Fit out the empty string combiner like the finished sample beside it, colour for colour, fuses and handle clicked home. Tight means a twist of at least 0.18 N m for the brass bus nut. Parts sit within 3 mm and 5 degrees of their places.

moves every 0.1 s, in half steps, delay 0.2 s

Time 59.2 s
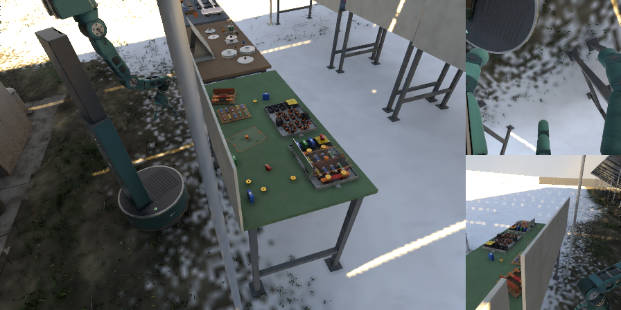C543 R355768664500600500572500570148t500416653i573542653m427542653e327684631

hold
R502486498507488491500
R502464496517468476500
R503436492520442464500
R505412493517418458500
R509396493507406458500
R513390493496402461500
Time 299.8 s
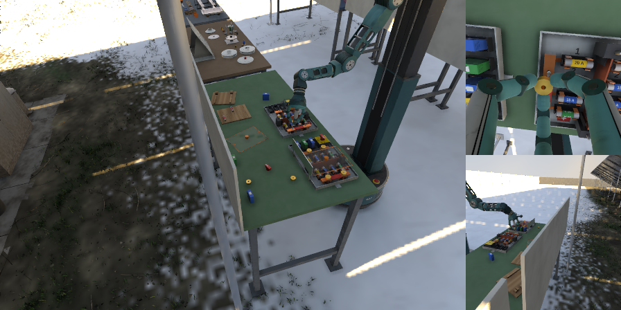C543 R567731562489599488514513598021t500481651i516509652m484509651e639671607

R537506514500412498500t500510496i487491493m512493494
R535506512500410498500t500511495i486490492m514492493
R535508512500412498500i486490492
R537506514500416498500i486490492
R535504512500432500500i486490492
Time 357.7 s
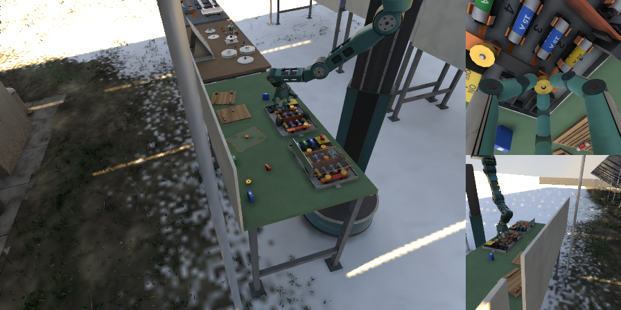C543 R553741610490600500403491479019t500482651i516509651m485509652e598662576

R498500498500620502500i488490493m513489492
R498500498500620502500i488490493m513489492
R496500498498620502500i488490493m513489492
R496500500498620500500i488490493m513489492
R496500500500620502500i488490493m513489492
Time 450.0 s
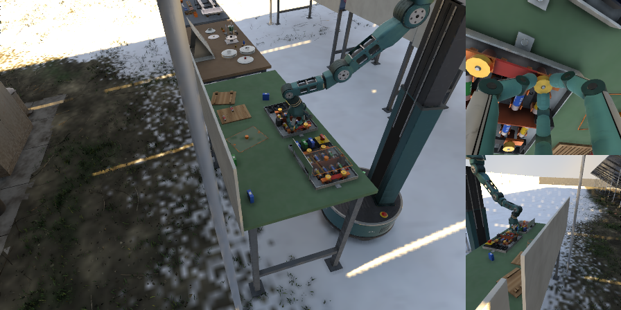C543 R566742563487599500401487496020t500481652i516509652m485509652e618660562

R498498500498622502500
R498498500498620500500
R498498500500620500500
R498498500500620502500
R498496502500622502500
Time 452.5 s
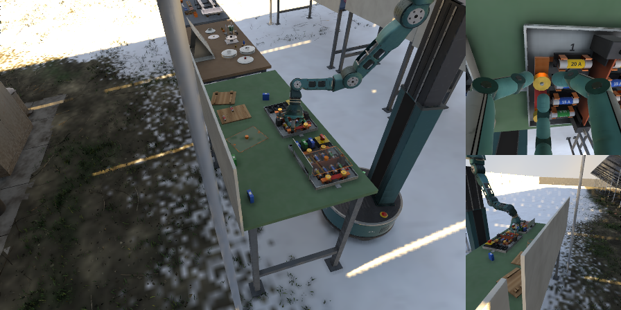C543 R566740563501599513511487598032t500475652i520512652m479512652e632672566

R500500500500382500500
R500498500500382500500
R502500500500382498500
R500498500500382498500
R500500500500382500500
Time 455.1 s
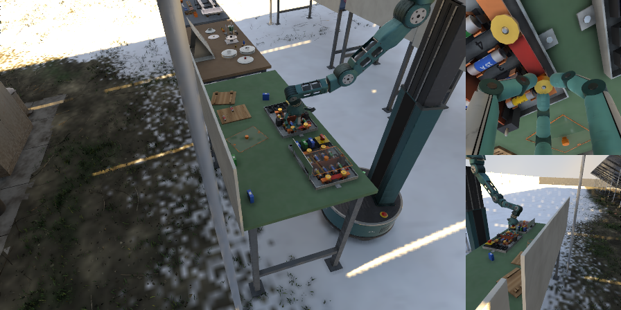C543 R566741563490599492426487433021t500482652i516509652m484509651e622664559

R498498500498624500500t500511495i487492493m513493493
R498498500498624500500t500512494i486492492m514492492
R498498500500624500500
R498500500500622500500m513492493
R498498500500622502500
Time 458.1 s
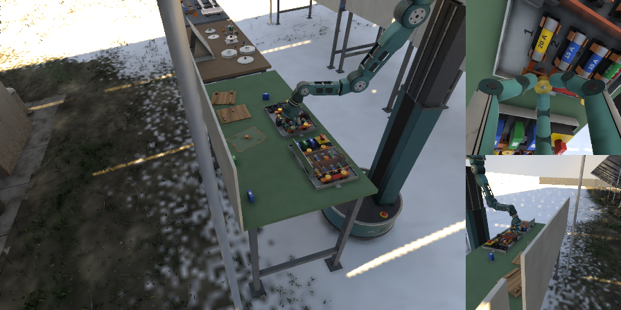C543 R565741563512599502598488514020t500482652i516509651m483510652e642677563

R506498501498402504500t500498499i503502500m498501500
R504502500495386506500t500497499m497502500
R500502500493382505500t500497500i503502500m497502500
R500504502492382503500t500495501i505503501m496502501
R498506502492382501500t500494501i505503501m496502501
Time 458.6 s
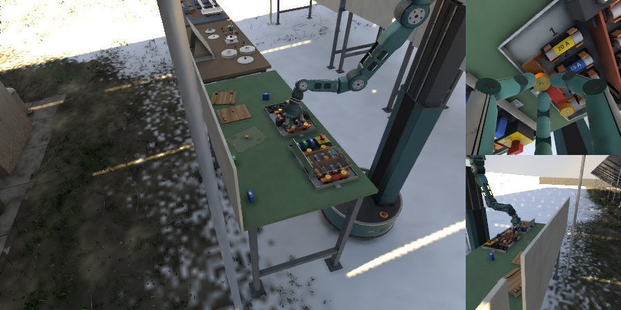C543 R566740563506600507569491572024t500479651i517510651m482510652e640676566

R498508502492384499500t500496501
R498508500492392499500
R500504500494430499500
R500500498496470498500
hold
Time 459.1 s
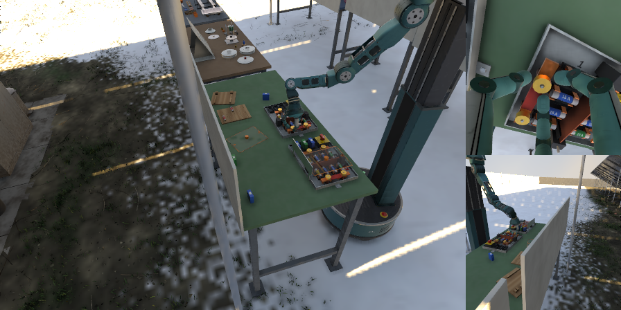C543 R565742563500600502474498596036t500473652i522513652m478513653e624665570

R502500500500500500500
hold
R500500500
hold
hold
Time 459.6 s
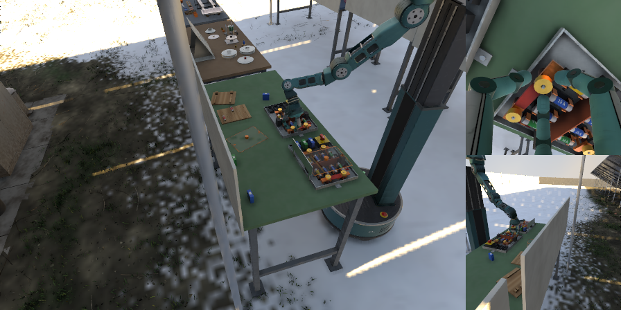C543 R566742563500600500461500592036t500473653i523513652m477513653e620662570

R498500500
R498502500
hold
hold
hold
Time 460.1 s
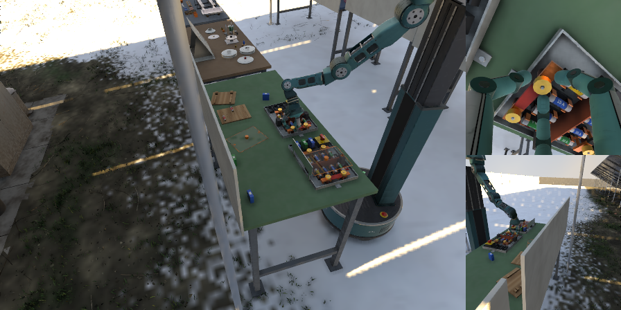C543 R565742563500600500462500592036t500473653i523513652m477513653e620661570

Rt500505500i496498500m505497500
hold
Rt500505500i496498500m505497500
Rt500505500i496498500m501500500
Rt500505500i496498500
Rt500507497i493496496m510494495
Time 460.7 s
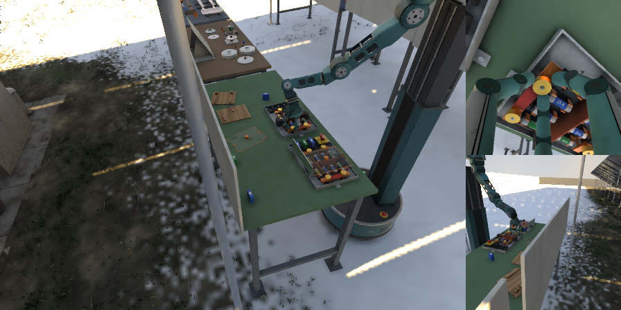C543 R565742563500600500461500592027t500478653i519511652m481511653e619661570

Rt500517491i480489488m524486486
Rt500524486i473484480m532482478
R500498500500520500500t500527483i469482475m533481475
R500496500500558500500t500529481i467481472m534480472
R500496498500590502500t500529481i466480472m535480471
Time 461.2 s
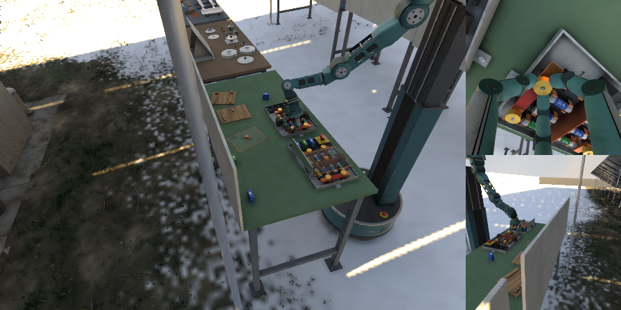C543 R565742563500600500462500593019t500482652i515509651m485509651e619661570

R502494498500602502500
R502494500500604502500m535480470
R500496500500606500500
R500496498500606500500
R502496496500606502500
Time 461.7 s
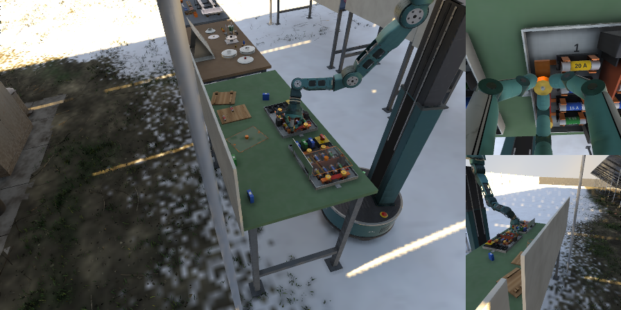C543 R565742563501600500541499591018t500482651i515508650m485509651e635673569

R502496498502604502500
R500496498502602500500
R500496498502586502500
R500496498502550502500
R500496498500520502500
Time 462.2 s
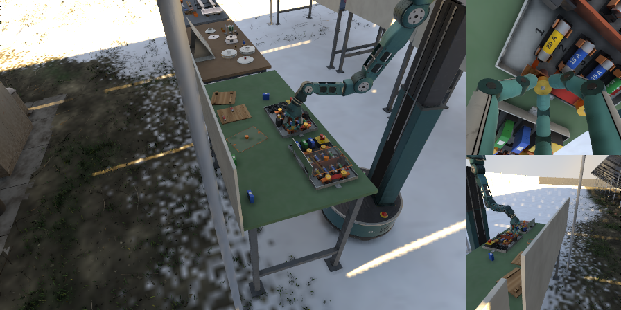C543 R566742563501600500597499524018t500482651i515508651m485509651e648680564

R498496498500506500500
hold
Ri468480472m535480471
Rt500519490i479487486m523487485
Rt500503499i496498498m505497498
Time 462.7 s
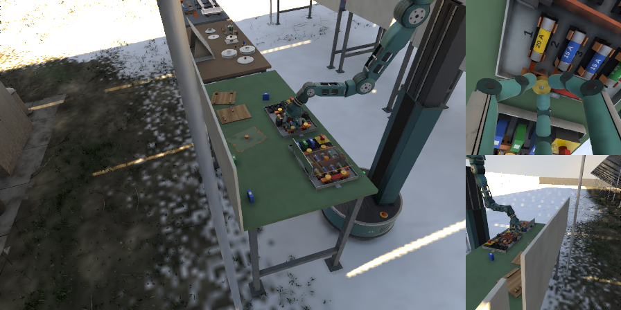C543 R566742563500600500600500510018t500481651i514508650m485509651e649680563

Rt500499500i501500500m499500500
R496498498t500499500i501501500
Rt500498499i501500499m499501499
Rt500497500i500500499m499501499
Rt500498500i500500499m498501499
hold
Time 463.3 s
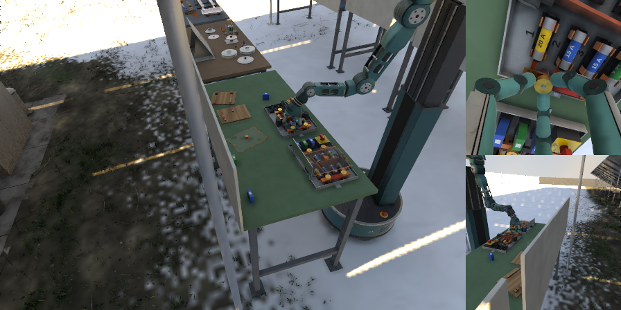C543 R565741563500600500600500509024t500479651i518510652m483510652e649680563

R502492500t500501500
R502474500502498500500
R502458500
R500452500504494500500t500499500i502501500m498501501
R500458500504494498500t500498501i503502501
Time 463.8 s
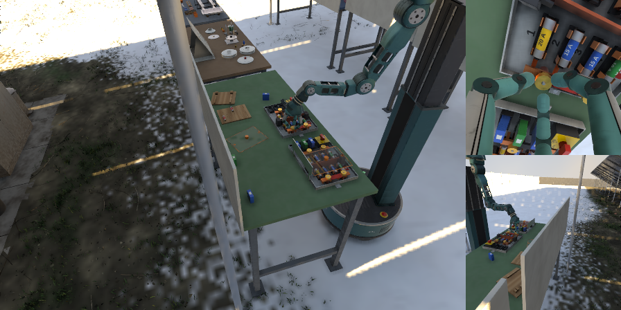C543 R565738563499600501599500510027t500478651i518510651m481511651e649680563

Rt500497501i504502501m497502501
R500494500m498501501
Ri502501501
hold
B502500501
B508500504
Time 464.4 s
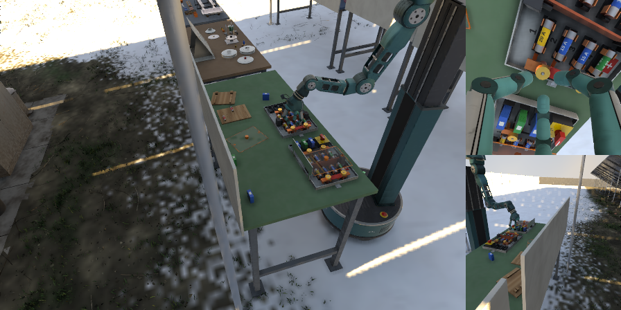C543 R566731563500600503599500513034t500475652i522513652m478513652e649680562

B519500509
R496502500 B531500515
B542501521
R490506497 B550501526
B558502528
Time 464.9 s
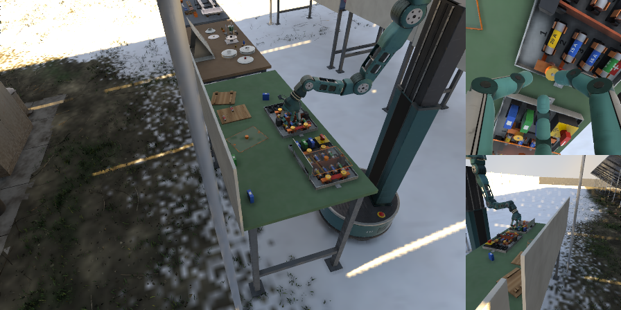C543 R560731560499600503599500515034t500475652i522513652m478513652e642680561

B564502530
B568502532
B569502533
B570502534
B568502533
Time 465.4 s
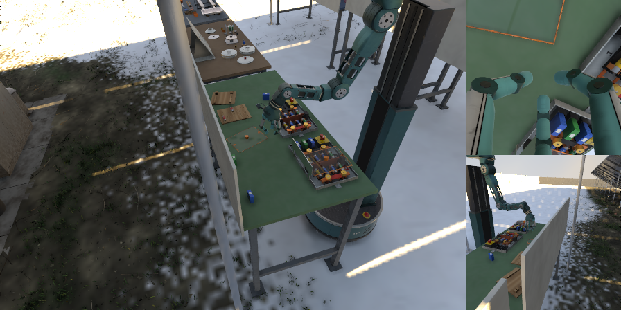C543 R529731544500600503597500525034t500475652i522513652m478513652e612680554

B563502530
B557502527
B549501523
B540501518
R504496502 B530501514
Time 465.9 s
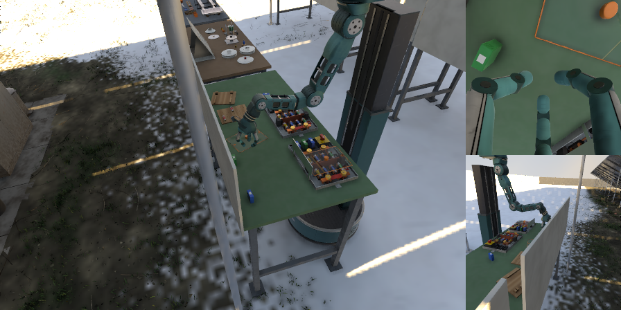C543 R498732522500600503593499536034t500475652i522513652m478513652e579680542

B519501509
hold
hold
R508496503500500502500
hold
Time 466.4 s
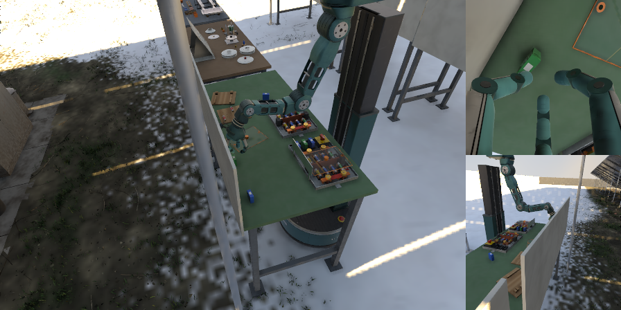C543 R486732513500600503592499540034t500475652i522513652m478513652e566680536

hold
hold
R502504498502476502500t500499500m499500500 B500500500
R512504501504448504500
R520506504505422507500
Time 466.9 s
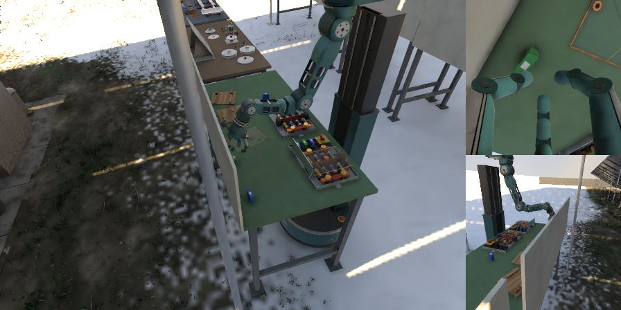C543 R487731513499600503592500540034t500475652i522513652m478513652e567680537

R520508502507408507500
R510508499507398507500
R498510496507396509500
R485510492507394509500
R479510492507394509500
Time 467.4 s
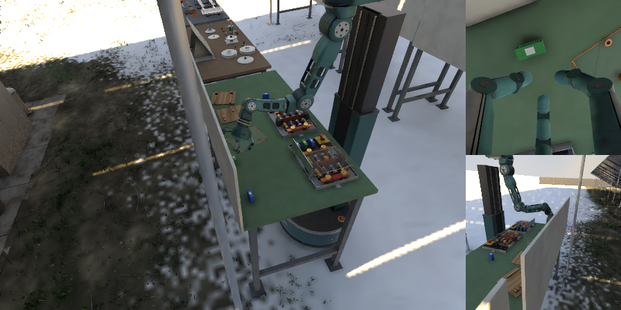C543 R491733514491599505546500589035t500474652i522513652m477513652e568681539

R469508490507396509500
R465508488507400509500
R467506488507418507500
R473504489506438505500
R485502494502466502500
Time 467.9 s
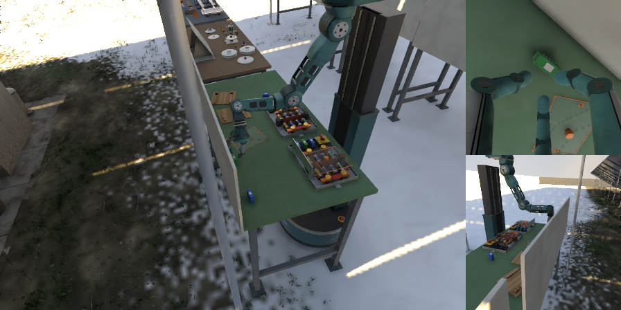C543 R485736511481598498457494590035t500474652i522513652m477513652e553674538

R494500497500488500500
hold
hold
hold
R500500500
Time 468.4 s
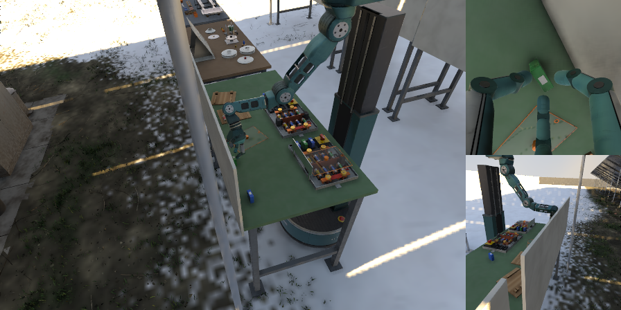C543 R481736510480598494433491573035t500474652i522513652m477513652e545668536

R502508502
R504524504500502500500
R506536505
R502536502500502502500
R500526500
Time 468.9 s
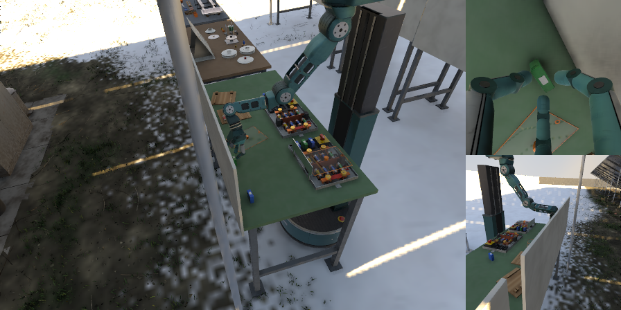C543 R481738510481598494433491574035t500474652i522513652m477513652e545668537

R500512500
hold
hold
hold
hold
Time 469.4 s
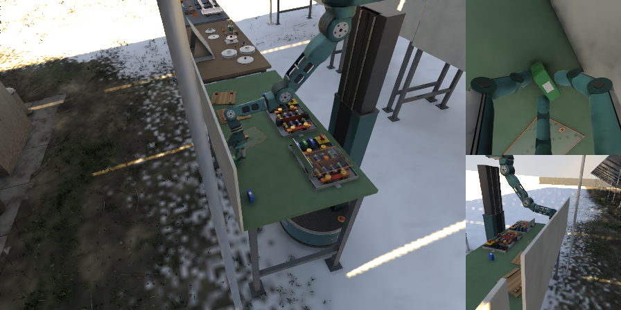C543 R482744510480598494434490574035t500474652i522513652m477513652e545668537

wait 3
Rt500505500i496498500m504498500
hold
Rt500505500i496497500m504498500
Rt500504500i496498500m504498500
Rt500502499i496497498m504498498
Rt500507497i490494495m509495495
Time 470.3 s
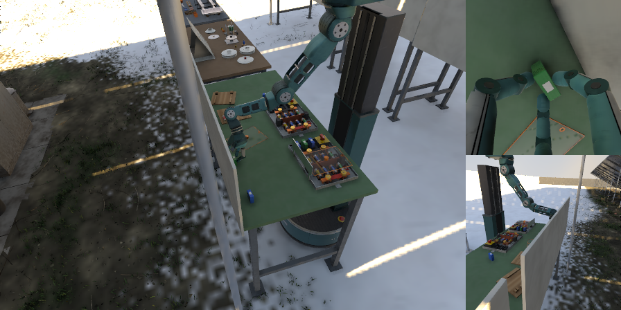C543 R482744510480598494434490574028t500478652i520511653m480511653e545668537

R502500500t500511495i484491491m515492492
Rt500511495i484491491
hold
hold
R500482502
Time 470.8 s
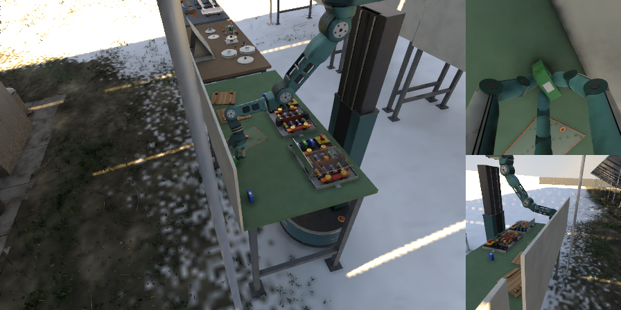C543 R482744510480598494434490574019t500484651i519511652m486508650e545668537

R503452508
R518434532t500506497
R542432569
R561450602499506506500
R573472621498514518500
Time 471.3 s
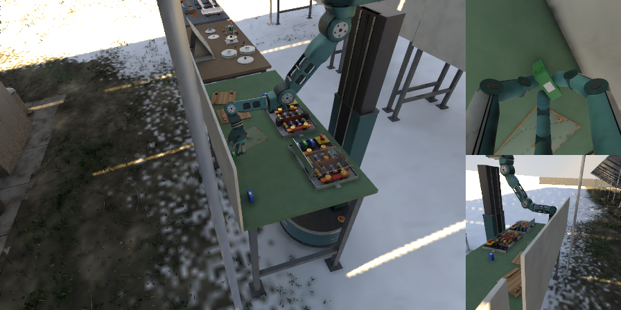C543 R483736513479598494434490574018t500485650i519511652m487507650e549671538

R578492626499518528500
R578500626503518528500
R577502623509518527500
R575502623513516524500
R575502623518512522500
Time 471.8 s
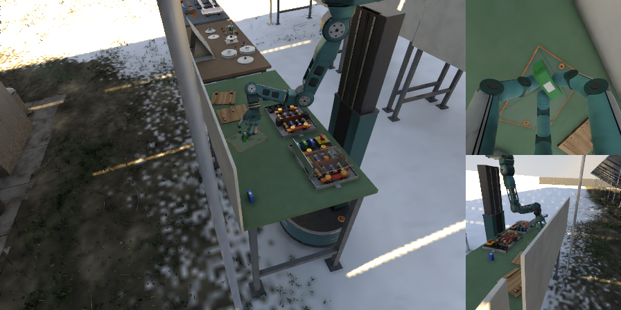C543 R501728542463593497445481581018t500485650i519511652m488507650e576683548

R575502623522508519500
R575502623527506513500
R573504623531502508500
R566502612522518502500
R552500590498548500500
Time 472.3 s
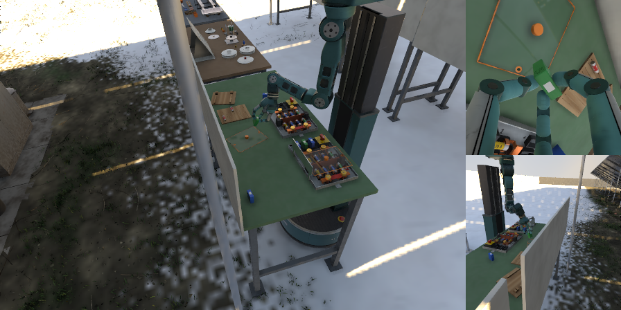C543 R519728574447584514457460581018t500485650i519511652m488507650e596686545

R538500571474574497500
R528500556460586494500
R523500549455590487500
R521500545454590481500
R519498542462590480500
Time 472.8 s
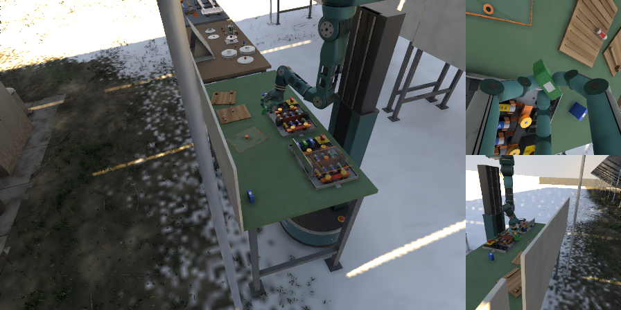C543 R532728596459586529497467594018t500485650i519511652m488507650e596686546

R520498538474594485500
R520500535485598492500
R521500531492600497500
R519500530498600500500
R518502532502602500500
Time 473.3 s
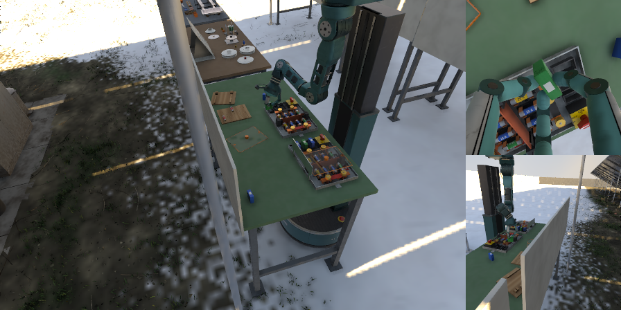C543 R538728607492597521568490572018t500485650i519511652m488507650e590685554

R518504534502600500500
R518504536502600500500
R520506538502600502500
R522510541502598502500
R520516536500588500500
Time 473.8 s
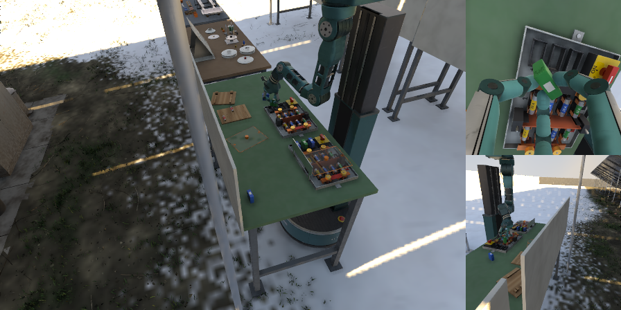C543 R544729616511598518599490491018t500485650i519511652m488507650e592685551

R515522528500570500500
R508520517502544500500
R503512506502520500500
hold
R500498498
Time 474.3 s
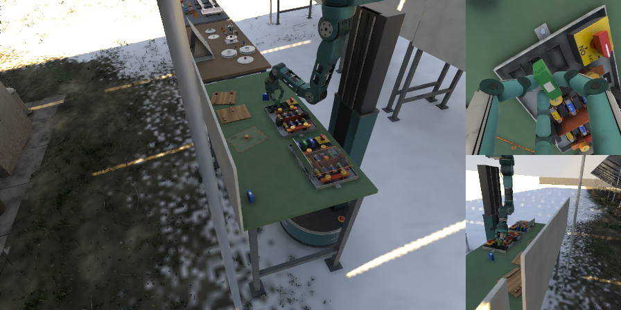C543 R549733624520598507571491430018t500485650i519511652m488507650e589685555

hold
R500504498496502504500
R498512500487506511500
R498518500486506513500
R500522500493504509500
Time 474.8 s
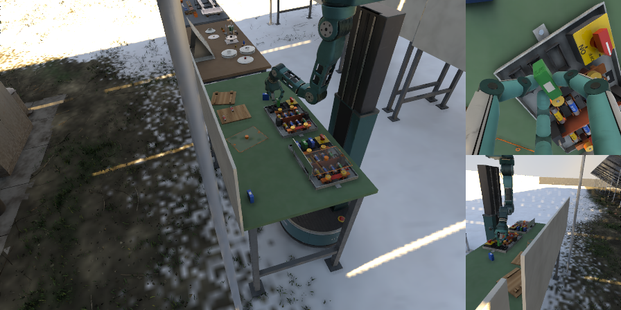C543 R549734624519598506569492428018t500485650i519511652m488507650e589685555

R500526498
R500528498
R500522498
hold
hold
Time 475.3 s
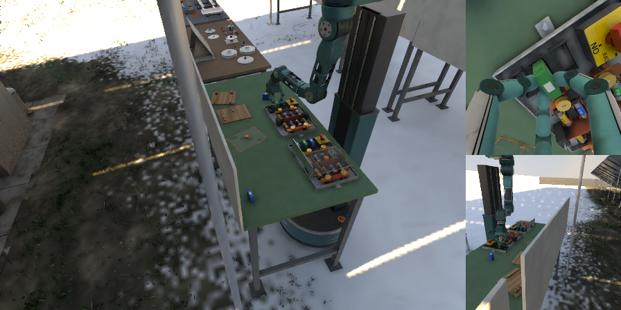C543 R548740624512599500567491426018t500485650i519511652m488507650e589685556

hold
R500500500498500500500t500504498i485491493m507496496
Rt500499500i491495496m501499499
Rt500493502i499499499m494504502
Rt500491502i501501500m491505503
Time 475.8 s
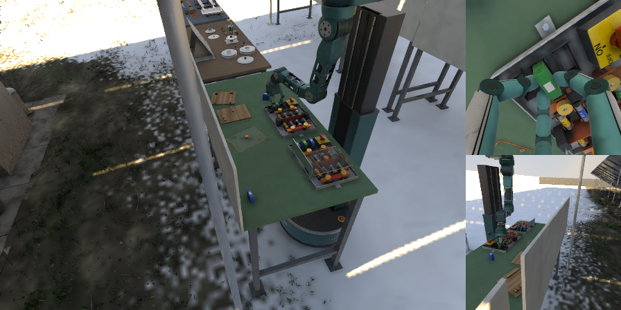C543 R548742624513599499567491426018t500485650i519511652m488507650e589685556

Rt500492502m491505503
Rt500494502i501501500m493504502
R500486502t500499501m498501501
R498462504
R489454529500498500500m501499500
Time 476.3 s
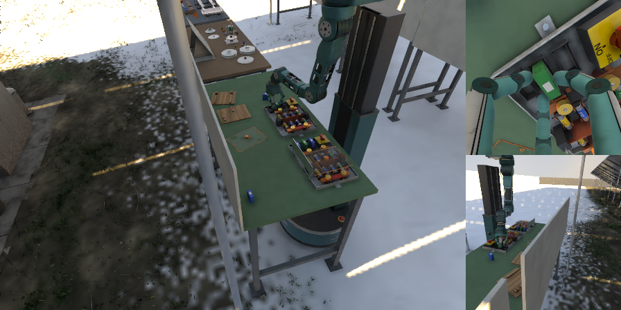C543 R548741624513599499567491426034t500474653i521512652m478513653e589685556

R474470570500494500500
R465488593500474502500
R470500585499440506500
R476504568497416510500
R482502554497406512500
